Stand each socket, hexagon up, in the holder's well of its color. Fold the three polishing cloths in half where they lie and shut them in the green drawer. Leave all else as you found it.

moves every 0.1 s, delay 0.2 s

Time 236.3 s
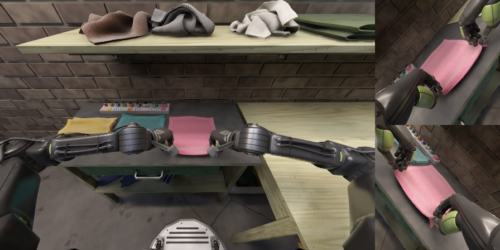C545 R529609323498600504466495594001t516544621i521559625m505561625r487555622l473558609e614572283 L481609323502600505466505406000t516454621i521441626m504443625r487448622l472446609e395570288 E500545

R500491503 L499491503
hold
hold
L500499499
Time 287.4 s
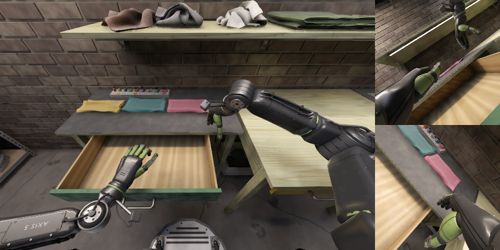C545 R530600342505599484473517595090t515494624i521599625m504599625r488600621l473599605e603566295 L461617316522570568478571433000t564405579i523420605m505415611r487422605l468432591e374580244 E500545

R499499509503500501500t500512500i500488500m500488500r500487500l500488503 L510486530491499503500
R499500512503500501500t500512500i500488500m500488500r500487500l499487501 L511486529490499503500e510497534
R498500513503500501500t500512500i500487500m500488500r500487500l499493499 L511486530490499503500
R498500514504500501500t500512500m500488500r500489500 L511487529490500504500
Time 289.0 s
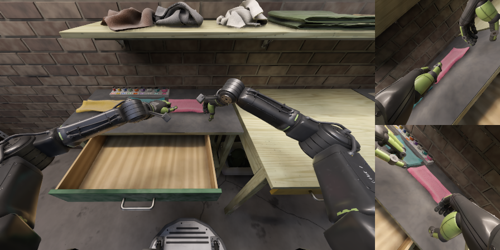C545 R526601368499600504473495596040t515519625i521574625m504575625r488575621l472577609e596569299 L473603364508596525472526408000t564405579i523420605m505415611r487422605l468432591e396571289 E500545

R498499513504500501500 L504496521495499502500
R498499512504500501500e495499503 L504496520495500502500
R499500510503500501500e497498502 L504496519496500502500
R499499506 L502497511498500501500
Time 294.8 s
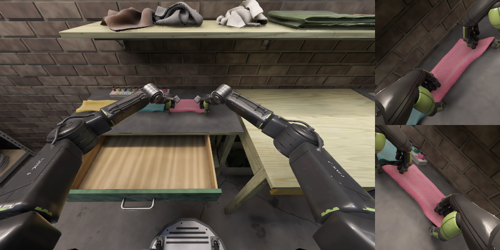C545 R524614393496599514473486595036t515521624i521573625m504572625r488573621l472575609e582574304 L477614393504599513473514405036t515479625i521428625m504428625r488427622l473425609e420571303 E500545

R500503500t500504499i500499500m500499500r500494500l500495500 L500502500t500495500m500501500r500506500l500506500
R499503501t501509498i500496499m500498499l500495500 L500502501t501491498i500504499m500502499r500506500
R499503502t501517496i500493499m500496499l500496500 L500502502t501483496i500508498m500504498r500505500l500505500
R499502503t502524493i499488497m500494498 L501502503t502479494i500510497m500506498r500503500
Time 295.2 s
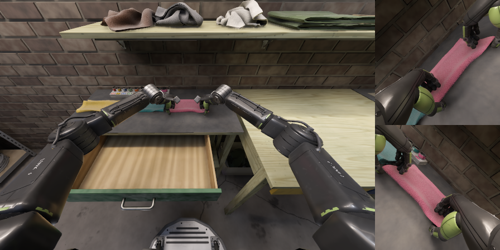C545 R524614393496599514473486595035t515522624i521572625m504572625r488571621l472573609e582574304 L477615393504599513473514405035t515479625i521429625m504429625r488429622l473427609e420571303 E500545

R499501502t502523492i499487497m500493499r499499500 L501500502t502482495i500510498m500506499
R499501501t502517494i499488497m500494499r499498500l500497500 L500500501t502482493i500511497m500507499r500502500l500502500
R500501501i500490498m500494499r500497500l500496500 L500500501t501487495i500510498m500506499r500503500l500503500
R500502501t500509497m500494499r500496501l500496500 L501501501t501488495i499510497m500505499r500503500l500504500
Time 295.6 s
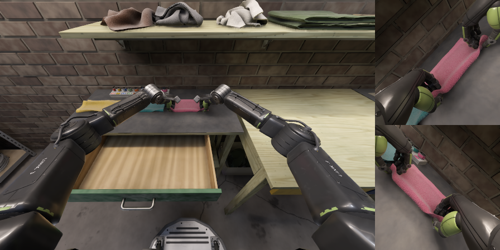C545 R523615394496599514473486595006t517544619i520563623m504567623r488567621l472569609e580574304 L477615394504599513473514405009t517459620i521437623m504434623r488435621l472432609e422571303 E500545

R500502501t500510496i500489497m500494499r500496501l500496500 L501501501t501488495i499511497m500505499r500503500l500504500
R500502501t500512495i500488496m501494499r500496500l500496500 L501501502t501486494m500505499r500503500l500503500
R500502502m501494499 L501501502i500511497m500505499r500503500l500502500
R500502502t500513495r500497500 L501501502t501485494i500512497m500505499l500502500
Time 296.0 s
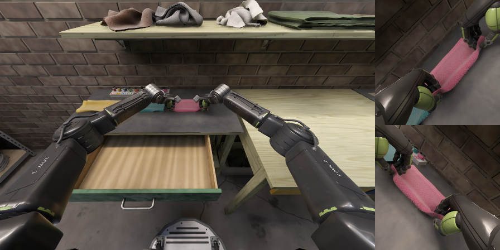C545 R523615396496599514472485595002t518545619i521562624m504562624r487563622l472564609e579574305 L478616395504599513473514405003t517457620i520439623m504438623r488438621l472436609e423571304 E500545

R500503502i499487496l501499500 L501502502r500502500
Rt500513494m500495498r500498500l500498500 L501502502t501484493i500512496m500506499r500502500l500502500
R500502501t500514494i499486496r500498500 Lt501482492i499513495r500503500l500502500
Ri499485495m500495498l500498500 L500502501m501506498
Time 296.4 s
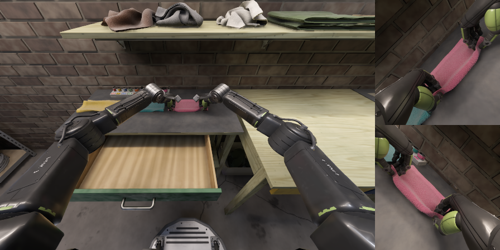C545 R523615397496599514473486595000t518546620i521562624m504560624r487559622l472561609e578574306 L478615397504599513473514405003t517458621i521440624m504440624r488441622l472439609e424571305 E500545

Lm501506498l500502500
Rt500515493m500494499r500498500 L500501500
Ri499485495l500499500 Lr500501500
L500502500
Rt500516493i499484495l500499500
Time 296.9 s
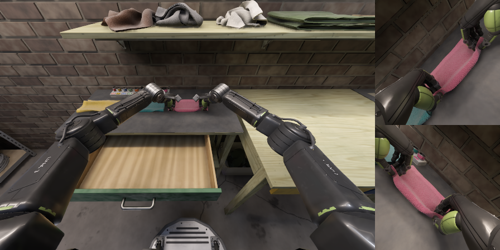C545 R522615397496599514472486595000t518546620i521562625m504558624r487557622l472559609e577574306 L478615397504599513473514405002t517458621i520440624m504441624r488443622l472442609e424571305 E500545

Rm501494497r500498499l500499500
Rt501517492l500499500 Lt502481492
Ri500483494l500499500
Li500514495
R502499498 L500498499m500507497r500501500
R501494497m500493498 L500493498i500515495l501501500
R501489496r500499500 L500488497t501481491
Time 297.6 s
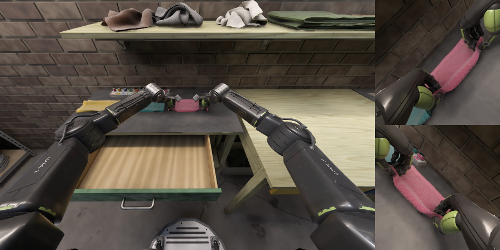C545 R523615397496599514472485595000t519545621i522561626m505558624r487556621l472557609e577574306 L478615397504599513473514405002t517457621i520440625m504440625r488443622l472442609e424571305 E500545

R501485494t500518491l500499500 L500484495m500508497r500501500
R500484493500501500500r500499500 L499484493t501480491i500516494r500502500l500501500
R499485491t500519491m500493497r500499500 L498485492
R498486490 L498486491
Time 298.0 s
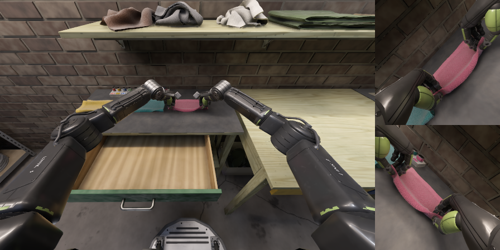C545 R523609394496599513473486595000t519545621i522561626m504558625r487555621l472556609e580572305 L478610395504599513473514405002t517457622i521440625m504441625r487445622l473443609e422568304 E500545

R498487490 L498486490m501509497l500501500
R498486490i498482494m500492497r500499500l500499500 L497486489t501479490
R497485489 L497485488i498517494
R497485487i498482493 L497485487r500501499
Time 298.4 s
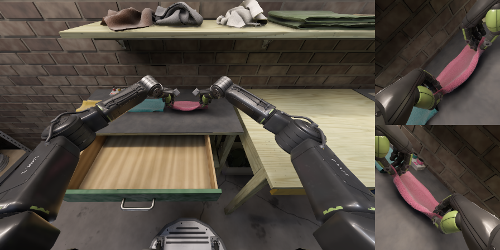C545 R522605391496599513474486595000t518545621i522561626m504558625r487554621l472556609e582571304 L477605391504599513473514405002t518457622i522440625m504441625r487445622l472444609e419567303 E500545

R497485486t500520490i498482493r500499500l501499500 L497485487m500509496
R496487485m501492496 L496487485r500502500l500501500
R495490483 L495490482t501478489i499517493
R494491481499499499500 L494491481
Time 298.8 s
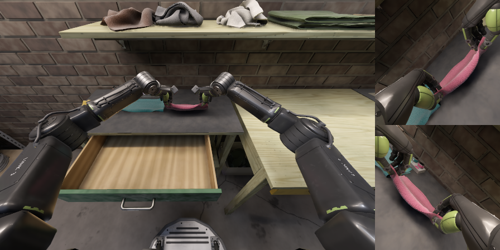C545 R521599386496599514474486595000t518545621i522561626m504557625r487553622l472555609e585569304 L475599386504599513473514405002t517457622i521440626m504442625r487446621l472444609e414565301 E500545

R493491480 L494491480e485494493
R494490480500500500500e505495499 L494491480
R494490480 L494491479
R494491480 L494491480
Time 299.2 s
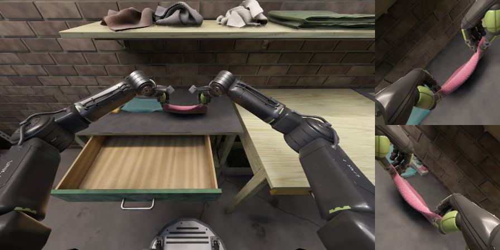C545 R518595378497599513473487595000t518545621i522561626m504557625r487553622l473554609e587568303 L473595378504599514473514405002t516457622i519440625m504442625r487447622l472445609e408564298 E500545

R494493479 L494493480
R494496479 L494495479
R494499479 L494498478
R494500479 L494500479
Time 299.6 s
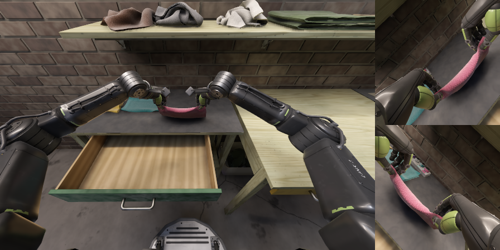C545 R516592370496599513473486595000t518545621i522561626m504557625r487553622l473554609e589567303 L470592370504599514473514405002t516457622i519440625m504442625r487447622l472445609e402563294 E500545

R494500479 L495501479
R495501480 L495501480
R495501480 L495500480
R495501481 L495500481
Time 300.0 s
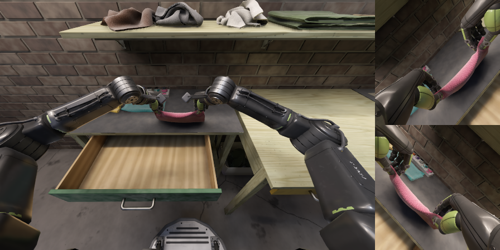C545 R513592361496599513473486595000t518545621i522561626m504557625r487553622l473554609e591568302 L468593361504599513473514405002t516457622i519440625m504442625r487447622l472445609e396563290 E500545

R496501482 L496501482
R497503484e502500499 L497504484
R497507486 L498507486
R498509488 L498509487
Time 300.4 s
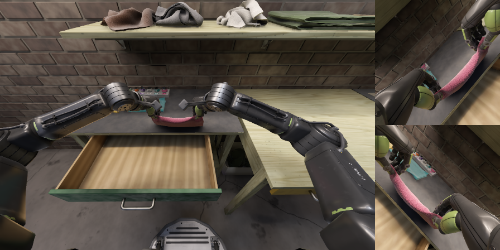C545 R511593353496599513473486595000t518545621i522561626m504557625r487553622l473554609e591569301 L466593353504599513473514405002t516457622i519440625m504442625r487447622l472445609e391564286 E500545

R499510488 L499509488
R499509488 L499509489
R499509489 L499508489
R499508489 L499508489
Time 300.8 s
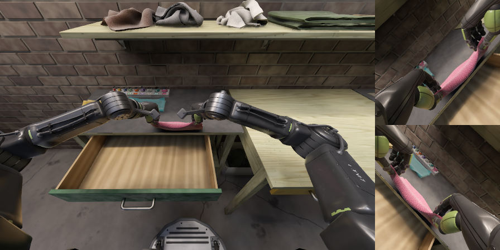C545 R510598348496599513473486595000t518545621i522561626m504557625r487553622l473554609e592572300 L465598348504599513473514405002t516457622i519440625m504442625r487447622l472445609e388566282 E500545

R499508489 L499508489
R499505492 L499505492
hold
R500499499
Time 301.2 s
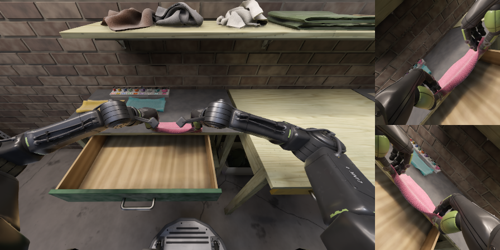C545 R509602344496599513473486595000t518545621i522561626m504557625r487553622l473554609e593574299 L464602344504599513473514405002t516457622i519440625m504442625r487447622l472445609e387568280 E500545

hold
L501499499
hold
R500498494 L501499494
R500498489 L501498489
R501497486 L500497486
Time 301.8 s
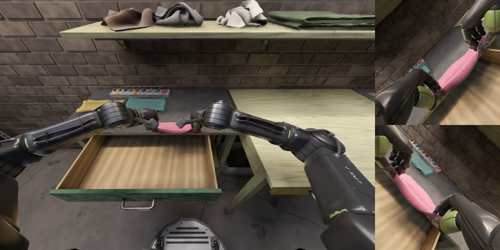C545 R509602343496599513473486595000t518545621i522561626m504557625r487553622l473554609e593574299 L464602344504599513473514405002t516457622i519440625m504442625r487447622l472445609e386568279 E500545

R501497485500500499500 L500497485e495496495
R500497484 L501497484e494495495
R499497483 L501497483
R500500482 L500500482
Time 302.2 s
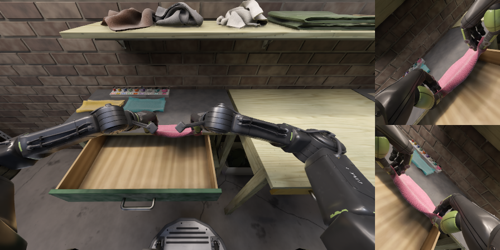C545 R509601338496599513473486595000t518545621i522561626m504557625r487553622l473554609e593575299 L464601339504599513473514405002t516457622i519440625m504442625r487447622l472445609e385567278 E500545

R500503482 L501503482
R501506483 L501506483
R501509485 L500509485
R500513491e503505497 L500513491
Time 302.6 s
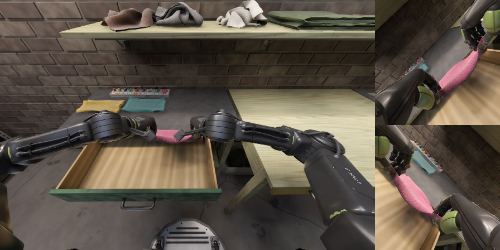C545 R509601331497599513473486595000t518545621i522561626m504557625r487553622l473554609e593576299 L464602331504599513473514405002t516457622i519440625m504442625r487447622l472445609e383567275 E500545

R500516497 L501516497
R501517501 L501517501
R501516503 L501516503
R501514504 L501514504
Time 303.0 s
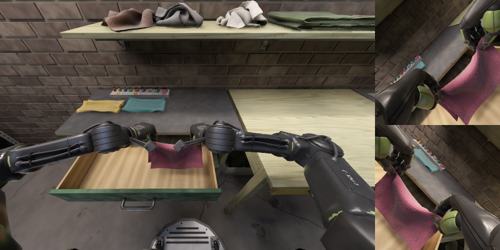C545 R509607327497599513473486595000t518545621i522561626m504557625r487553622l473554609e593578298 L464608328504599513473514405002t516457622i519440625m504442625r487447622l472445609e382569273 E500545

R501512504 L501512504
R501512504 L500511504
R500511504 L500510504
R500506502 L501506502
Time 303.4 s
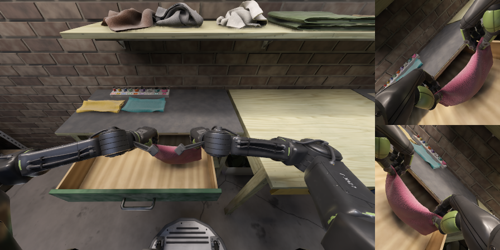C545 R509614329497599513473486595000t518545621i522561626m504557625r487553622l473554609e594582296 L464615329504599513473514405002t516457622i519440625m504442625r487447622l472445609e383573273 E500545

L501501500
hold
hold
L500499499
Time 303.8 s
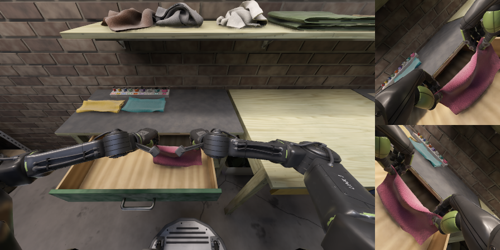C545 R509617331497599513473486595000t518545621i522561626m504557625r487553622l473554609e594583295 L464618331504599513473514405002t516457622i519440625m504442625r487447622l472445609e383574273 E500545

hold
hold
hold
hold
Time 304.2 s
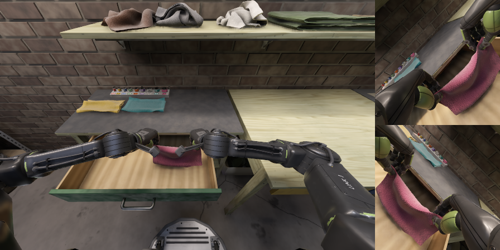C545 R509617331497599513473486595000t518545621i522561626m504557625r487553622l473554609e594583295 L464618331504599513473514405002t516457622i519440625m504442625r487447622l472445609e383574273 E500545

hold
R501496500 L500495500
R501493501 L500492501501500499500
R500491501501500501500 L501491501
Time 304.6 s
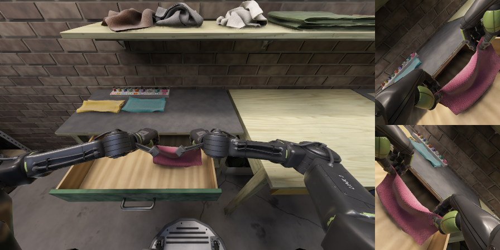C545 R509617331497599513473486595000t518545621i522561626m504557625r487553622l473554609e594583295 L464618331504599513473514405002t516457622i519440625m504442625r487447622l472445609e383574273 E500545

R500490501 L501491501501500500500
R501490502 L501490501
R501490502501499500500 L500489501501500500500
R501491504502500501500 L500490503
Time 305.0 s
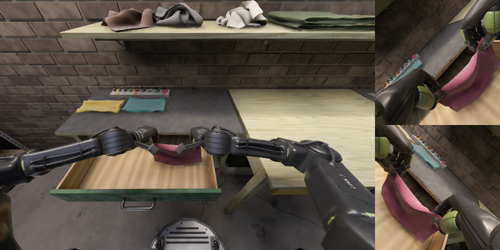C545 R509614331496599514473485595000t518545621i522561626m504557625r487553622l473554609e594582296 L464615332504599514473515405002t516457622i519440625m504442625r487447622l472445609e383573273 E500545

R501492506 L500492507502500500500
R501494509501500500500e500493503 L501494509
R500495510502500500500 L501495510501500499500
R500495510 L500495510502500499500
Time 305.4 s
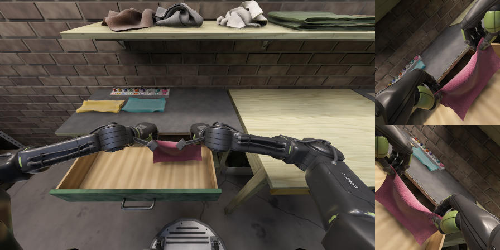C545 R509611334495599516473484595000t518545621i522561626m504557625r487553622l473554609e595581296 L464611334505599516473517405002t516457622i519440625m504442625r487447622l472445609e383572274 E500545

R500495510502500501500 L500496510
R501498509 L501498509502500500500
R501501508 L501500508e501498503
R501502508501500500500 L500502507501500500500
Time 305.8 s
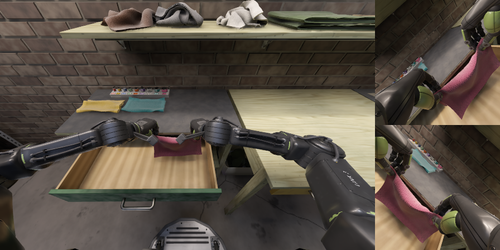C545 R509609338495598518473481594000t518545621i522561626m504557625r487553622l473554609e594579297 L464609338505598518473519406002t516457622i519440625m504442625r487447622l472445609e384571275 E500545

R501503507 L500503507
R501503506501500501500 L501503506501500499500
R501503505501500501500 L501502505
R500501502 L500501503501500500500
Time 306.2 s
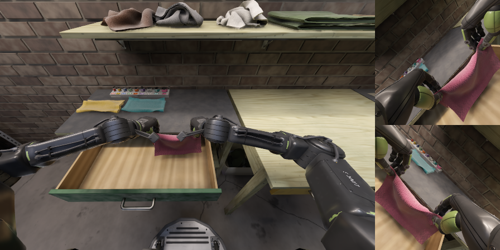C545 R509610342495598519473480594000t518545621i522561626m504557625r487553622l473554609e594579297 L464610342505598519473520406002t516457622i519440625m504442625r487447622l472445609e385571276 E500545

hold
hold
hold
hold
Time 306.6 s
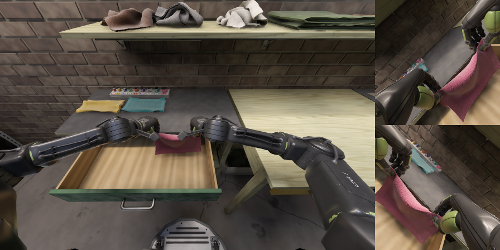C545 R509611344494598520473479594000t518545621i522561626m504557625r487553622l473554609e594580296 L464611344506598520473521406002t516457622i519440625m504442625r487447622l472445609e385572276 E500545

hold
hold
hold
hold
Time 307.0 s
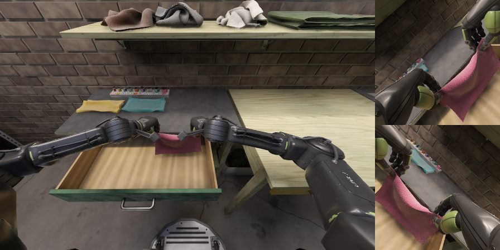C545 R509611344494598520473479594000t518545621i522561626m504557625r487553622l473554609e594580296 L464611344506598520473521406002t516457622i519440625m504442625r487447622l472445609e385572276 E500545

hold
R501503499 L501502499
R501507499 L501506498
R501508499 L501508498
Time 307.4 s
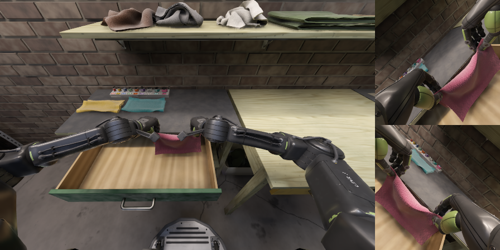C545 R509611344494598520473479594000t518545621i522561626m504557625r487553622l473554609e594580296 L464611344506598520473521406002t516457622i519440625m504442625r487447622l472445609e385572276 E500545

R501508499501500499500 L501508498
R501508497 L501508498
R500508496500500500500 L501508497499500500500
R500507495 L501507494
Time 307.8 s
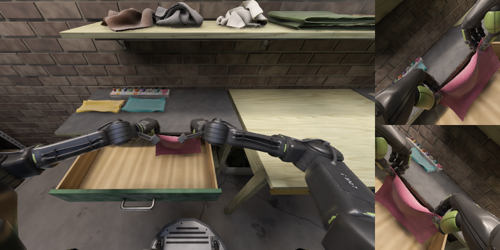C545 R509614344495598520473479594000t518545621i522561626m504557625r487553622l473554609e595581296 L464615343506598520473521406002t516457622i519440625m504442625r487447622l472445609e385574275 E500545

R501507493499500500500 L500507492499500501500
R501506491 L500506492499500501500
R500506491499500499500 L501505491499500500500
R500504490498500499500 L501504489499500500500
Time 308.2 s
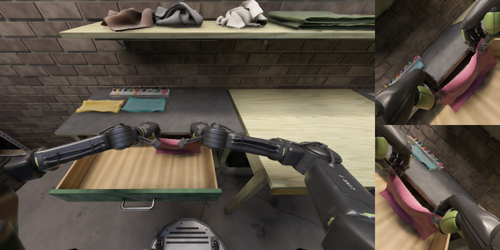C545 R509618342495598519473480594000t518545621i522561626m504557625r487553622l473554609e595584294 L464619341505598519473520406002t516457622i519440625m504442625r487447622l472445609e385575274 E500545

R500503488e501499500 L500503488498500501500
R500503487498500500500 L500503488498500501500
R501503487498500499500 L500503487498500501500
R501503487498500499500 L500503487498500501500
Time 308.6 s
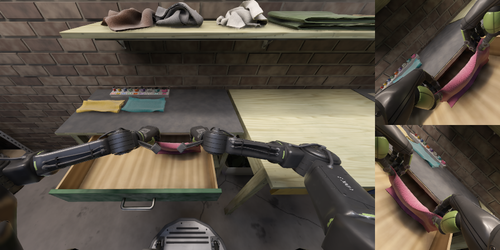C545 R509621337496598517473482595000t518545621i522561626m504557625r487553622l473554609e595584294 L464621337505599516473517405002t516457622i519440625m504442625r487447622l472445609e384576273 E500545

R500503487498500500500 L501503486498500500500
R500504486497500500500 L501505486497500500500
R500506487497500499500 L501506487497500501500
R500507488497500499500 L501506488497500501500
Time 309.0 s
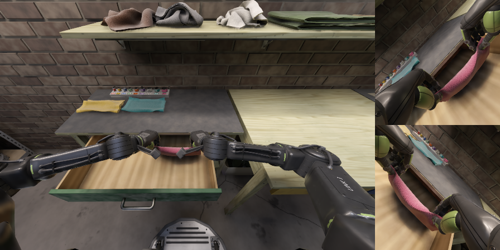C545 R509622332496599515473485595000t518545621i522561626m504557625r487553622l473554609e595586293 L464623332504599514473515405002t516457622i519440625m504442625r487447622l472445609e384577272 E500545

R500507488497500499500 L500507488497500501500
R500507487496500499500 L500508488497500501500e499499499
R500508487496500499500 L501508488497500501500
R500508489497500499500 L501507489496500501500
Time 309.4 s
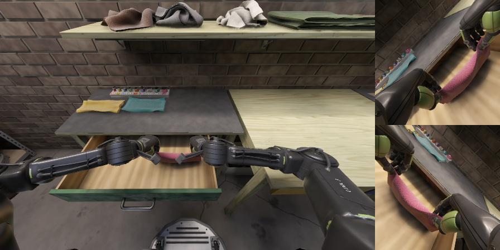C545 R509626327498599510473490596000t518545621i522561626m504557625r487553622l473554609e594588293 L464626326503600509473510404002t516457622i519440625m504442625r487447622l472445609e383578271 E500545

R500508489497500499500 L501508489496500501500
R500509490497499499500 L500508490497500501500
R501509490497499499500 L500509490497500502500
R501509491497500499500 L500509490497500502500
